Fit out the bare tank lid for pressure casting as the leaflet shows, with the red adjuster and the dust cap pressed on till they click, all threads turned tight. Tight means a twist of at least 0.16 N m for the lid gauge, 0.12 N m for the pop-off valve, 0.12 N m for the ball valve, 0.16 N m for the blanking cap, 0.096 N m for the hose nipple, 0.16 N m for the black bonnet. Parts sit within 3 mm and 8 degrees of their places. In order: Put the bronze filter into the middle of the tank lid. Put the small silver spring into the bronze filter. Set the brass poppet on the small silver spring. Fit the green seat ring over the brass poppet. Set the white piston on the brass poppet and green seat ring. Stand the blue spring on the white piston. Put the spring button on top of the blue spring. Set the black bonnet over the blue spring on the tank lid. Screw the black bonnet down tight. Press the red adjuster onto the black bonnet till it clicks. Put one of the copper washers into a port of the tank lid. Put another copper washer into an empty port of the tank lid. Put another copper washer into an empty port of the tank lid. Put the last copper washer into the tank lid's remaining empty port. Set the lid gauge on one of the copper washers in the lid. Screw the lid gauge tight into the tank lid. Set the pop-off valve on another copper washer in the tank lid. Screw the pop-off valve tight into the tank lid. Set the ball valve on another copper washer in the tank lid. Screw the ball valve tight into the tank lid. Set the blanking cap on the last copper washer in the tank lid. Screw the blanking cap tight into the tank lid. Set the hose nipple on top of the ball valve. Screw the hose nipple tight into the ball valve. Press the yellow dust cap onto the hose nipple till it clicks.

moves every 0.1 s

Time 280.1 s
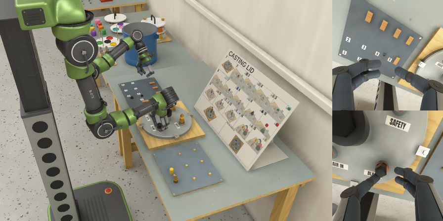C538 R494780574499600500569500428033t500473646i512523647m488523647e433728514 L471760667500600500569500428026t500522629i512479631m488479631e397727623

R524500521
R517500527t500506499
R504500532t500508499
R486499518t500504499
R472499496t500501500
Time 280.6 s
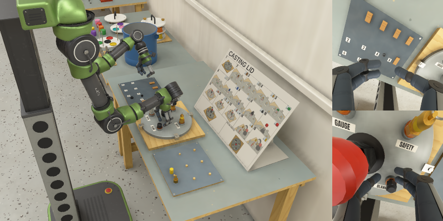C538 R497780584500600500569500427029t500477645i512523647m488523647e441726520 L471761667500600500569500428026t500522629i512479631m488479631e397727623

R463499475t500499500
R461499466
R479500468m500493499
R504501474m500497499
R524500490m500499500
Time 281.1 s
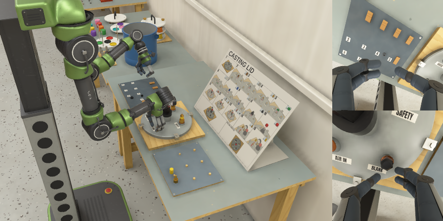C538 R490780573500600500569500427030t500476645i512523647m488522647e429728512 L471760667500600500569500428026t500522629i512479631m488479631e397727623

R529500505i500499500
R527500516
R524499520
R516499519t500506499
R502499516t500508499
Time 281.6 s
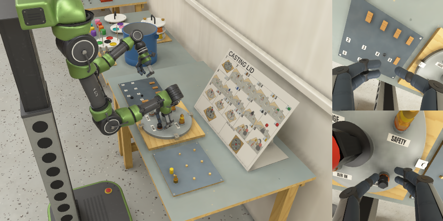C538 R499780579500600500569500428032t500474646i512523647m488523647e439727518 L471760667500600500569500428026t500522629i512479631m488479631e397727623

R488500505
R480499494t500501500
R483499489
R489499492
hold
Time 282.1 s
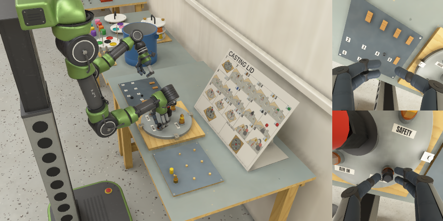C538 R494780578500600500569500427029t500477646i512523647m488523647e435727516 L471760667500600500569500428026t500522629i512479631m488479631e397727623

hold
hold
hold
R499500500t500505500i500495500m500495500
R498501500500501500500
